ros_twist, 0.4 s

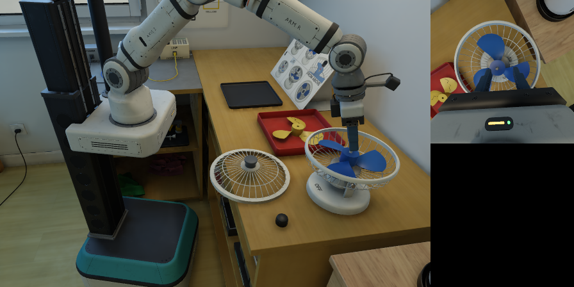R 732 -213 197, 29 -7 -95, -15 -99 2, 47. Base. Camera 464 -886 630, -10 81 -58, 99 13 2

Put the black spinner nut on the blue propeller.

twist: {linear: {x: -0.165, y: -0.131, z: 0.014}, angular: {x: -0.04, y: 0.27, z: 0.66}}
gripper: {position: 0.048}
cmd_vel: {linear: {x: 0.000, y: 0.000}, angular: {z: 0.000}}
